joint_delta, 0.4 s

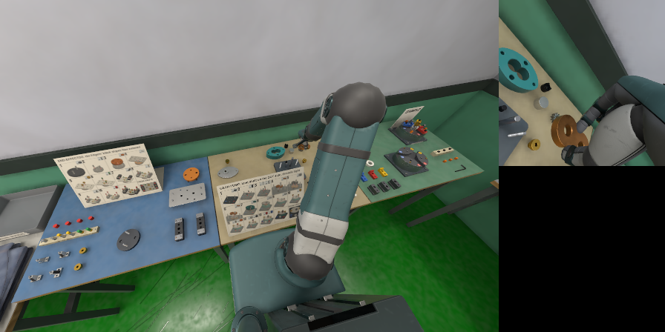R joints 27 31 111 -3 -28, 573 -262 250, -3 -30 -95, 100 -8 -1, 11, tips 15 29 124, 15 64 125, 7 45 62. Torso joints 777. Base. Camera 13 158 900, 59 -12 -80, -20 -98 0

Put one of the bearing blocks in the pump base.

R457637446415498489t502515496i503487496m500500500 B500500500
